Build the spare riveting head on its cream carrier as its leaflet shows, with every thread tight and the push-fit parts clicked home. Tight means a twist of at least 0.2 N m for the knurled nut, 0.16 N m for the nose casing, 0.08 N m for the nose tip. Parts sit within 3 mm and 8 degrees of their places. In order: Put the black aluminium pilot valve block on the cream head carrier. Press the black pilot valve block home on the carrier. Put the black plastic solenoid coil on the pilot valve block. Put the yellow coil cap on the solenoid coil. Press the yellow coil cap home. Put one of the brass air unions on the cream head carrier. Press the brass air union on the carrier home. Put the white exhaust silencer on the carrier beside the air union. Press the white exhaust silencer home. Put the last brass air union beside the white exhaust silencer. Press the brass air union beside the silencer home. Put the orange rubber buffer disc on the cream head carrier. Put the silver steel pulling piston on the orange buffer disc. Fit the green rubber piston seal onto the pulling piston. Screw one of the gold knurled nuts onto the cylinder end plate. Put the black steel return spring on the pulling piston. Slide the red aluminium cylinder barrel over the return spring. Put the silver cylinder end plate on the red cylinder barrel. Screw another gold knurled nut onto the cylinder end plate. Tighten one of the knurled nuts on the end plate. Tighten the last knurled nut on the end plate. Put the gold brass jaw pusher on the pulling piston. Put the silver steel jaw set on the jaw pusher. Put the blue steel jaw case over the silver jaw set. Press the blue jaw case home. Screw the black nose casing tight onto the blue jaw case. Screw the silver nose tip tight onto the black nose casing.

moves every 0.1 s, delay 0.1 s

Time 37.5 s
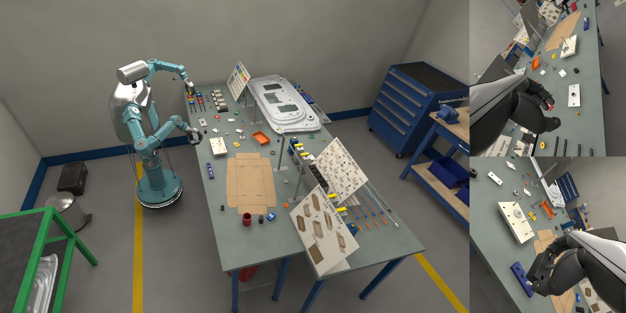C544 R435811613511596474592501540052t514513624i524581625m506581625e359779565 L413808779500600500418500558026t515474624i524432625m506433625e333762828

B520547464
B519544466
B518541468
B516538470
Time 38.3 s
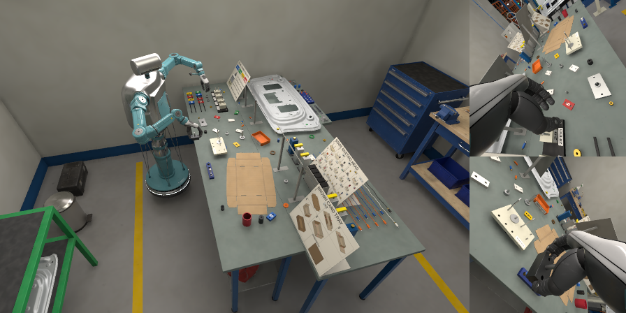C544 R433811627505596473598501521052t514513624i524581625m506581625e350779592 L445808794500600500431500573026t515474624i524432625m506433625e373762856

B509523482
B507519485
B506515488
Rt503523496 B505512491
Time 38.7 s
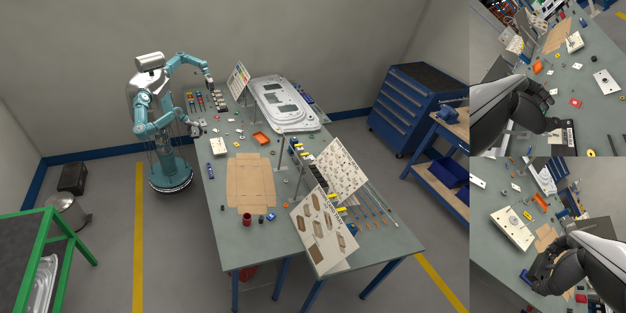C544 R433811630504596472599501516052t514513624i524581625m506581625e348779600 L452808796500600500435500576026t515474624i524432625m506433625e383762862

B504509493
B502506496
hold
hold
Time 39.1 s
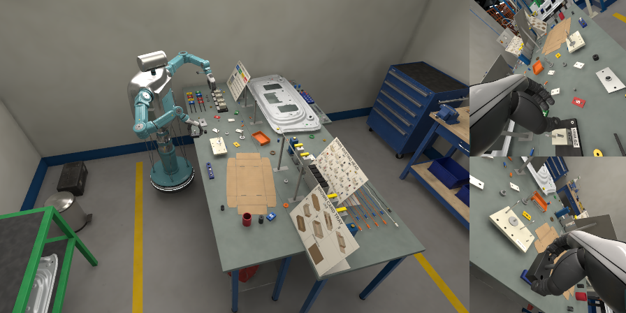C544 R434811631503596472599501515052t516513625i524581625m506581625e348779602 L455808797500600500436500577026t515474624i524432625m506433625e387762864

hold
hold
hold
hold
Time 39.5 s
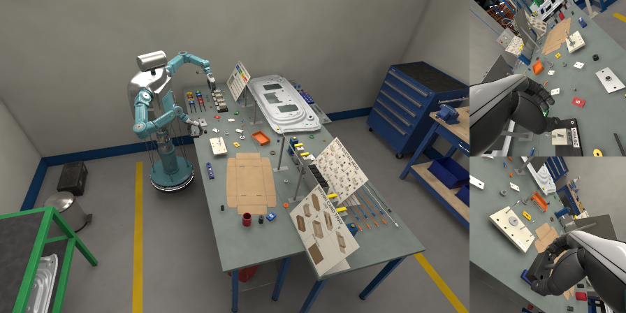C544 R434811631503596472599501515052t516513625i524581625m506581625e348779602 L455808797500600500436500577026t515474624i524432625m506433625e387762864

hold
R501500500
R504503501
R508507502
R516513503500499500500
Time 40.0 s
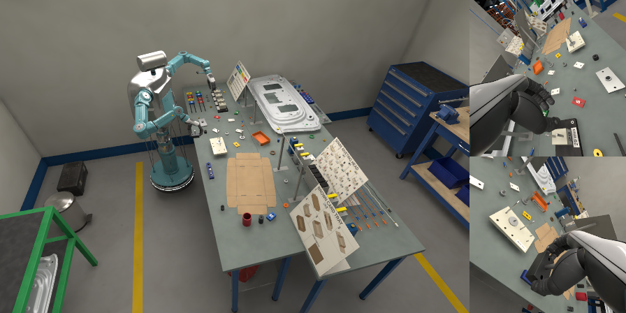C544 R435812631503596472599501514052t516513625i524581625m506581625e350781603 L455808797500600500436500577026t515474624i524432625m506433625e387762864

R523518504500498500500
R531524505500498500500
R536528506500498500500
R538531507500498500500
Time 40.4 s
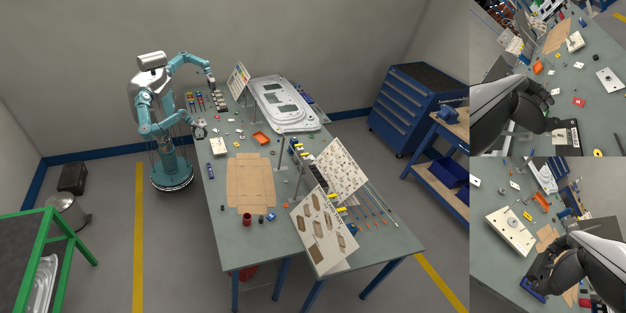C544 R445821633503596473599501517052t516513625i524581625m506581625e359789608 L455808797500600500436500577026t515474624i524432625m506433625e387762864

R539531507500498500500
R540531508500498500500
R540531508500497499500
R539530507500497499500
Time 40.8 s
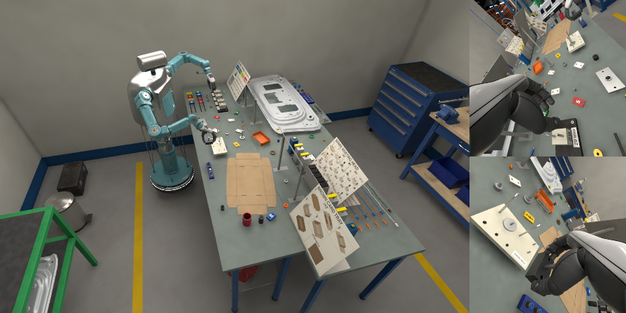C544 R462834636503596473598502520052t516513625i524581625m506581625e372796617 L455808797500600500436500577026t515474624i524432625m506433625e387762864

R538529506
R534526506500498499500
R528522505
R519514503500499499500
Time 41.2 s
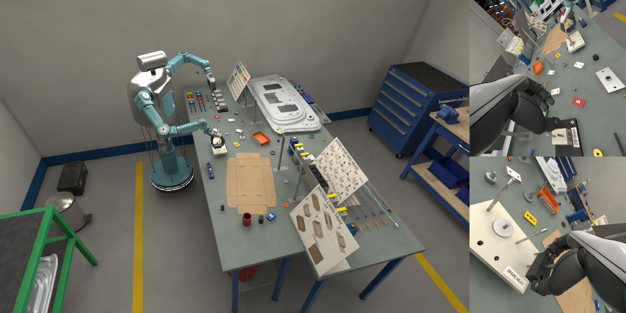C544 R477846639504596474597502523052t516513625i524581625m506581625e383799628 L455808797500600500436500577026t515474624i524432625m506433625e387762864

R512509502
R506504501
hold
hold
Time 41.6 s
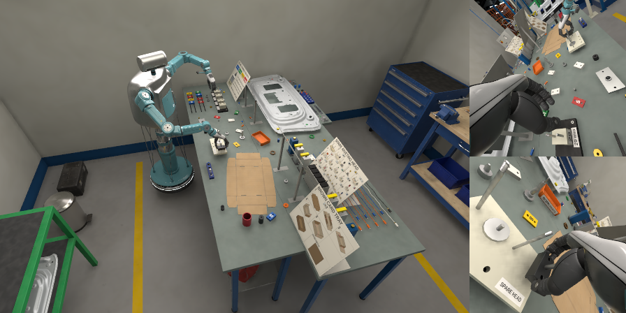C544 R481850639505596474597502523052t516513625i524581625m506581625e385799631 L455808797500600500436500577026t515474624i524432625m506433625e387762864

hold
R501500500500499500500
R502501501501499499500
hold
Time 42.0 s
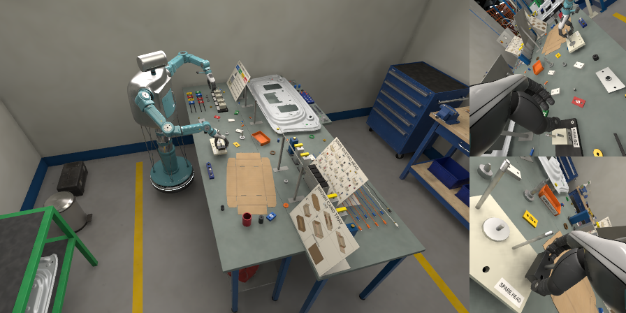C544 R482850639506596474597501524052t516513625i524581625m506581625e385799631 L455808797500600500436500577026t515474624i524432625m506433625e387762864

R501502501
R501505500
R500508500500499500500
R499510500
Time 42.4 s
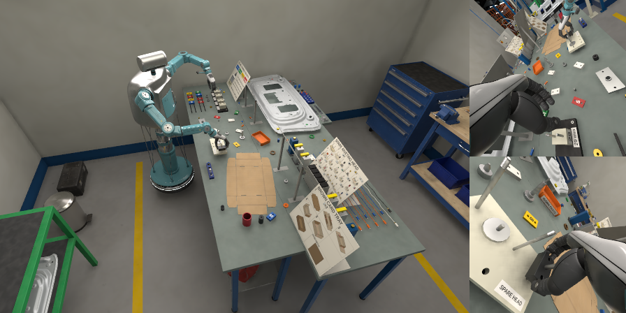C544 R482852640506596474597500525052t516513625i524581625m506581625e385800631 L455808797500600500436500577026t515474624i524432625m506433625e387762864

R500509500
R500505500
hold
hold
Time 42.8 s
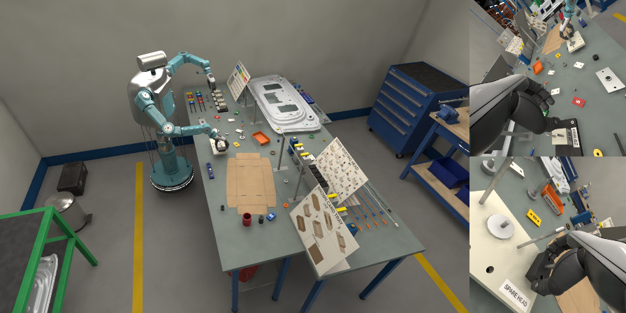C544 R482854640506596474597500525053t516513624i524581625m507581625e385801632 L455808797500600500436500577026t515474624i524432625m506433625e387762864

R500500500t501518497i499491499m500492498
Rt500506500i500497500m500497500
Rt500499500i500501500m500501500
Rt500499500i500501500m500501500
Rt500499500i500502500m500502500
R500499500t500498500i500503500m500502500
R500491500t500494500i500505500m500505500
R499482499t500496500i500503500m500504500
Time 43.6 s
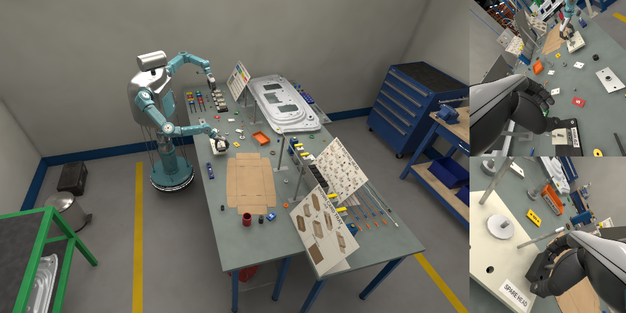C544 R482853640506596474597501525061t515509625i524585625m507585625e385800632 L455808797500600500436500577026t515474624i524432625m506433625e387762864

R496474497503500501500m500502500
R492472494508500502500
R486477491513500503500i499500500
R482485488515500504500e487491481
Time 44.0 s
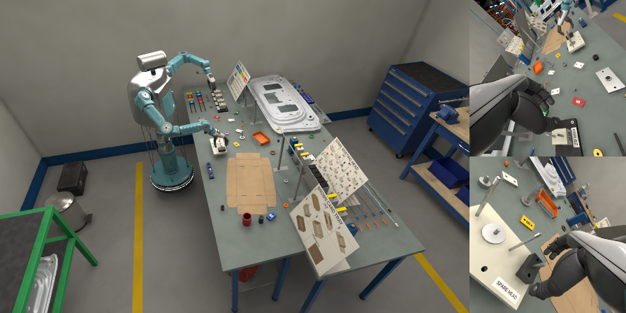C544 R478843638504599484597500525065t515506625i524586625m507587625e383797626 L455808797500600500436500577026t515474624i524432625m506433625e387762864

R484492489513500504500t500501500
R488498492510500503500
R493509497506500502500
R498516498
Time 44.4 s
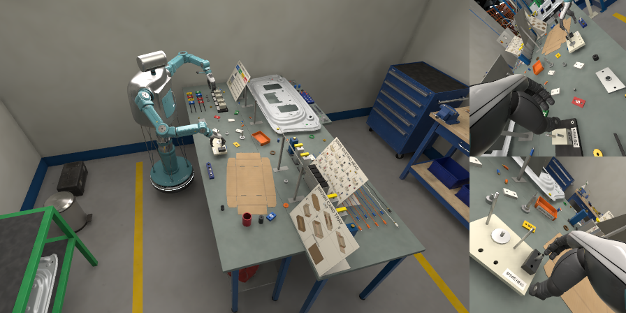C544 R473842635501600500597499525065t515507625i523586625m507587625e379796622 L455808797500600500436500577026t515474624i524432625m506433625e387762864

R500514499
hold
R498502499
R498492499
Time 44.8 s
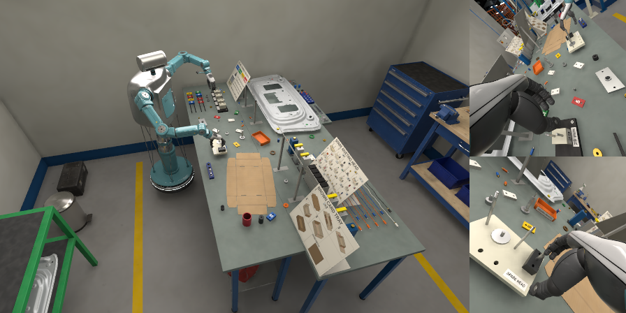C544 R473842635502600500597498525065t515507625i523586625m507587625e378796622 L455808797500600500436500577026t515474624i524432625m506433625e387762864

R499490500
hold
hold
R501500500
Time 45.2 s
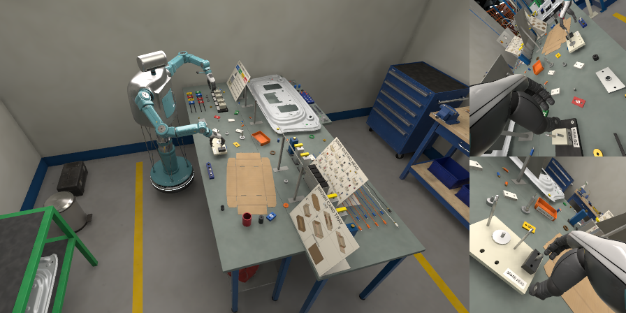C544 R473840635500600499597500525065t515507625i523586625m507587625e379795621 L455808797500600500436500577026t515474624i524432625m506433625e387762864

hold
R500501500
R500503500
R500509500
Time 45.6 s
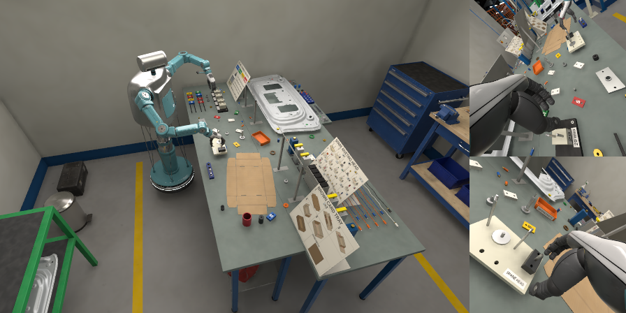C544 R473840635500600499597501525065t515507625i523586625m507587625e379795622 L455808797500600500436500577026t515474624i524432625m506433625e387762864

R500517500
R500519499
R498518499
R497510499
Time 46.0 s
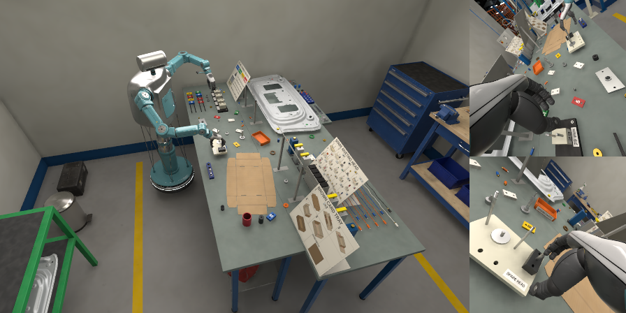C544 R474842635503600500597497525064t515507625i523585625m507587625e378797622 L454808798500600500436500577026t515474624i524432625m506433625e387761864

R497496499i501502501
R498489499
R500490500
Ri500499500
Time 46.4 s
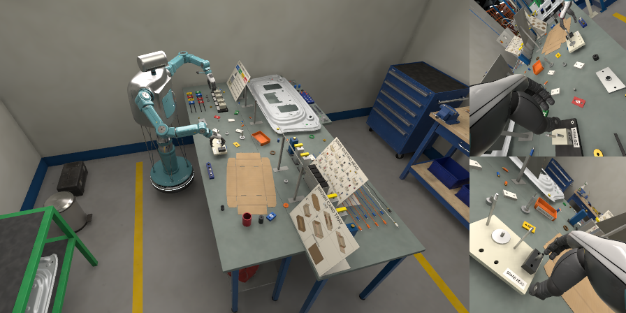C544 R473840635500600499597500525065t515507625i524588626m507587625e379796622 L455808797500600500436500577026t515474624i524432625m506433625e387762864

hold
hold
R500503500
R500506500
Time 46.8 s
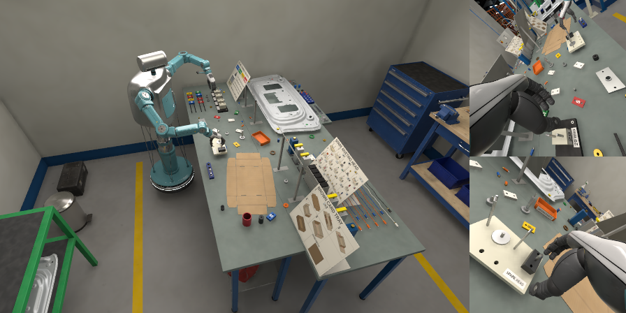C544 R473840635500600499597500525065t515507625i524587626m507587625e379795622 L455808797500600500436500577026t515474624i524432625m506433625e387762864

R500516500
R500523500
R499520500
R497517499
